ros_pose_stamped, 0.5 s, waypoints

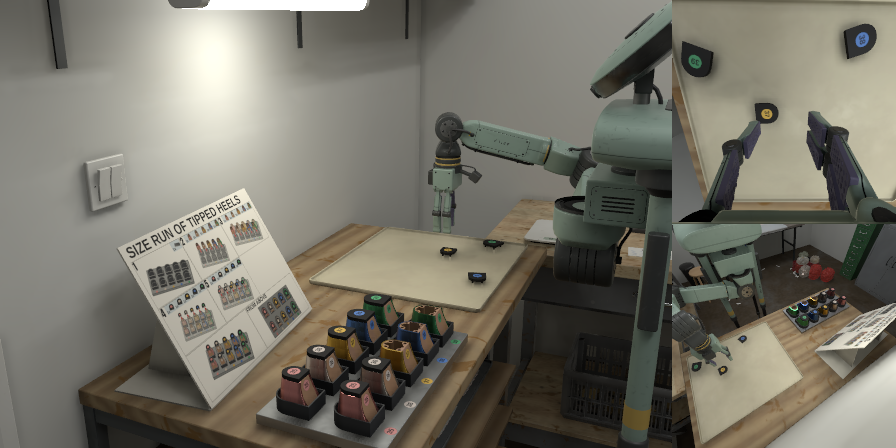R 598 -267 952, -1 1 -100, 0 100 1, 59. Base. Camera 82 1337 1451, 44 -85 -29, -89 -46 -2
pose: {position: {x: 0.5978, y: -0.2673, z: 0.9521}, orientation: {x: 0.002, y: -1.000, z: -0.005, w: 0.003}}
gripper: {position: 0.0593}
base: {forward: 0.0000, left: 0.0000, turn_left: 0.000}

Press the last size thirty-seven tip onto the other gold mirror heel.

pose: {position: {x: 0.6036, y: -0.2979, z: 0.9082}, orientation: {x: 0.018, y: -1.000, z: -0.001, w: 0.001}}
